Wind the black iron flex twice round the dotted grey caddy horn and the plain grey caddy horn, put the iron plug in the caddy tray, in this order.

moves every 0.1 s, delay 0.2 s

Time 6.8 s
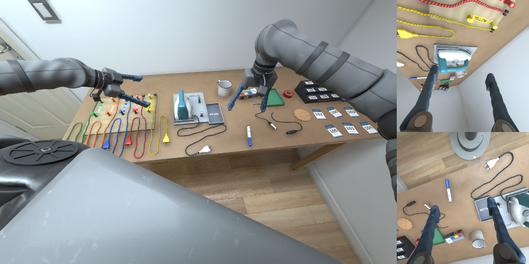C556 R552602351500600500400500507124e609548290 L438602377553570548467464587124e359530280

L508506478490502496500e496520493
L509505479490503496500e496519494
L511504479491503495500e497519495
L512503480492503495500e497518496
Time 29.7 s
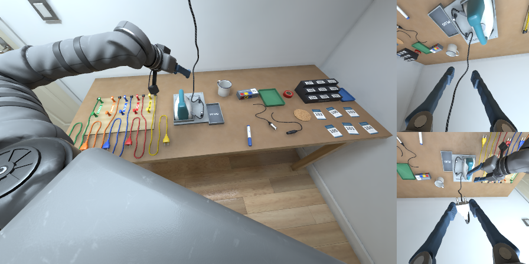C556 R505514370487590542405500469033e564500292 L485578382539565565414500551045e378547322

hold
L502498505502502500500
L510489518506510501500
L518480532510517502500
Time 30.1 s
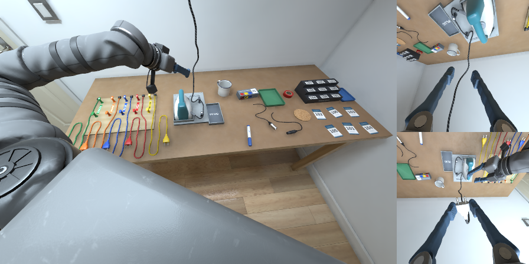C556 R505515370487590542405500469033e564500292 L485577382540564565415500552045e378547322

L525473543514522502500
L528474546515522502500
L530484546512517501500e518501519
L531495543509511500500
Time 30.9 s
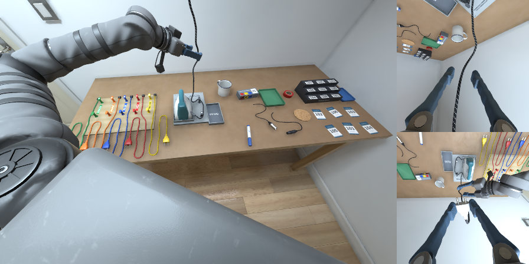C556 R505515370487590542405500469033e564500292 L500571405557553562434486574045e387548331

L502503503500500500460
L501502500500500500476
hold
hold
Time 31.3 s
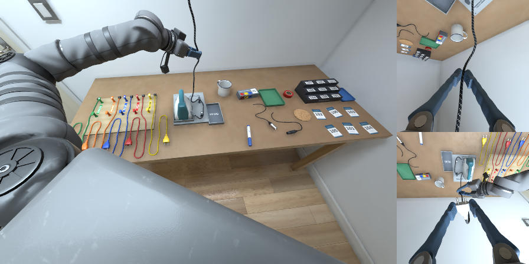C556 R505515370487590542405500469033e564500292 L502572407557553562434485574005e389549333

L500500500
hold
hold
R510510507 L498507479495503506500
R520520512 L497514458490506512500
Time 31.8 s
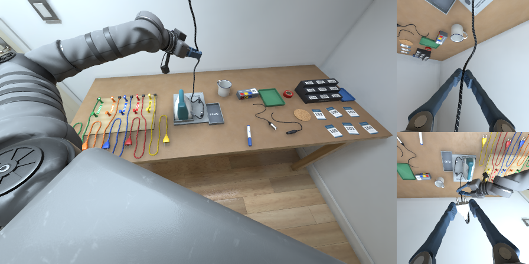C556 R505515370487590542405500469033e564500292 L502573407557553562434485573005e389549333

R529530507 L496520440485509517500
R531535496 L497522433483511519500
R531539486 L496524430482513519500
R531542482499500500500 L497525430482514519500
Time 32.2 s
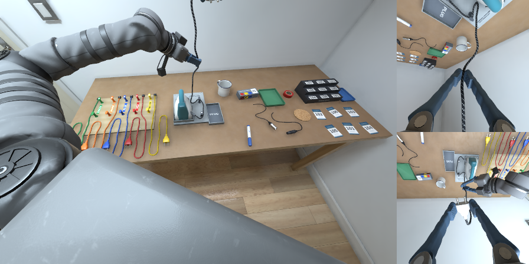C556 R512522372487589543405500469033e573505294 L501578393553568551441486580005e388547332

R531547481 L497527431484515518500
R532550482 L499530432486516518500e511491508
R533555483 L500533435490519518500
R535558485 L502538438493522518500
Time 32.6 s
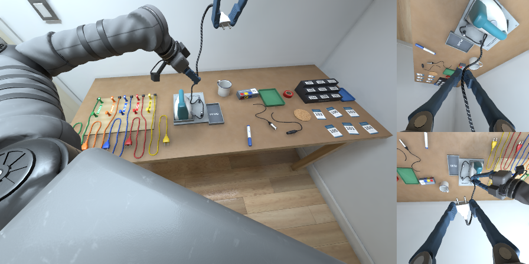C556 R521536366486589543405500470033e590514293 L500586371544584531456490589005e390544334

R536561487e545546491 L504542442497525518500
R535564488e541550490 L505546445499527518500
R527566485e536550489 L506550449501529517500
R517568480e530548489 L506552453501530516500
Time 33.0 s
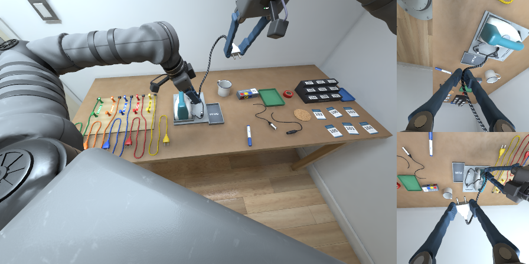C556 R532554362486590542405500469033e605528290 L501599352533593517482488598005e396544338

R508569477e524546489 L504555457501529514500
R504570477e519547490 L503557461501527512500
R502570480e515548490 L502560466501525510500
R501570483e512549490 L502561471502523508500
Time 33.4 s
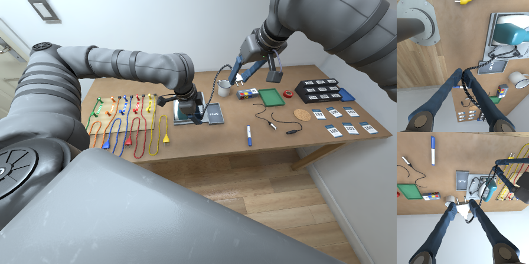C556 R537576355487590542405500470033e614543287 L502615339522597510515486598005e405550344

R502567487e509549489 L504561477502520506500
R504562490 L506559483502517504500
R506549494 L509555489502514502500
R507535496 L509549493502511501500
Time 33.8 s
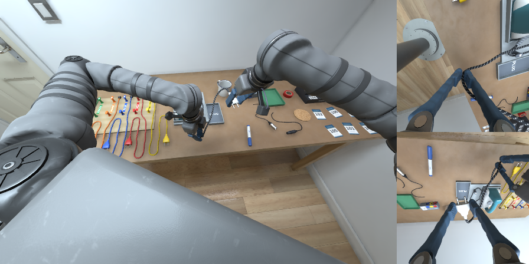C556 R537597351487590542405500469033e617558284 L503635331516598508539487591005e413561346

R505520498 L507534497
hold
hold
hold
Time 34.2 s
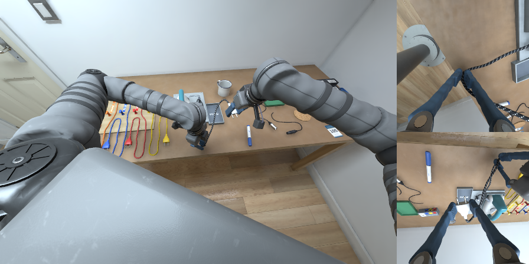C556 R539606350486590542405500469033e618564281 L506647329515599508547486587005e416569346

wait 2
L500500499
L500500496
L500500494
L501500492
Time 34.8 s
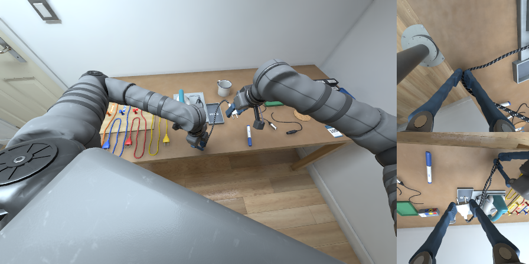C556 R539606350487590542405500469033e618564281 L506647329516598508547486587005e416569346

L501500492
L501501492
L500501492
L500501491
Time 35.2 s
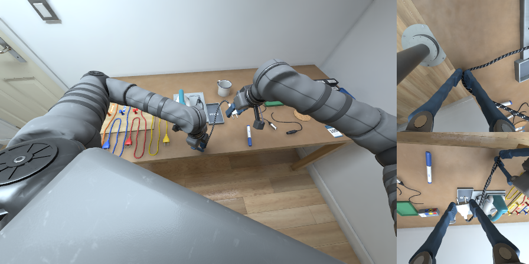C556 R539606350487590542405500469033e618564281 L506647327516598508547485587005e417570346

L500500491
L500500490
L500500501500500500500
hold
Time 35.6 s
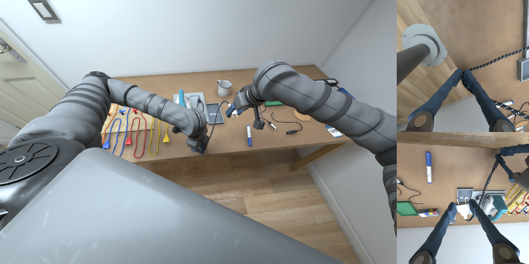C556 R539606350487590541405500469033e618564281 L506647324516598508547485587005e418570346

hold
hold
hold
hold
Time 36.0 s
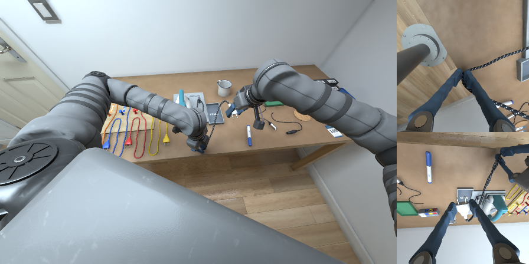C556 R539606350487590542405500469033e618564281 L506647325516598508547485587005e418570346

R528509487502497500500 L521505501498493500500
R556515474504494500500 L542509505497486500500
R580509468506491501500 L561509510497479499500
R588497471506490501500 L568505517499475498500
R585486480506491500500 L567501525500472496500
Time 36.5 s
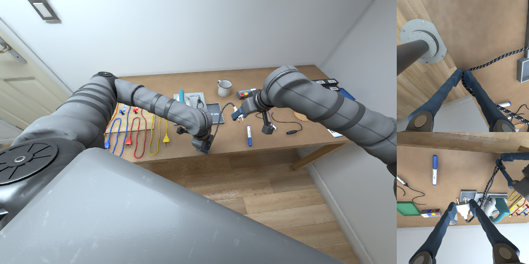C556 R553609344484588544406501465033e629568268 L516650326515599508537488592005e428572348

R582484489505492500500 L566498532501469495500
R577485499505493500500e524497444 L562496539502467494500
R571486508505493500500 L557493544502465493500
R564486516505493499500 L552489549503463492500
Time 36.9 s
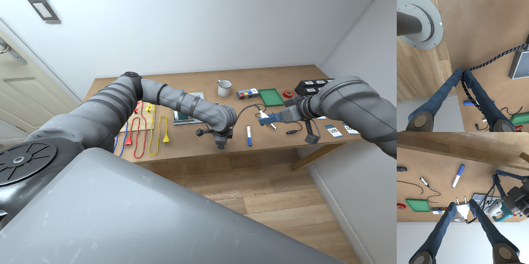C556 R578605340479586547410503456033e642568245 L536650335515598512506487599005e447573350

R558485522505494499500 L546485553504463492500
R550484529505495499500 L540482557505462492500
R544483534504496499500 L534480560506463492500
R535486541504497499500 L527483562507463492500
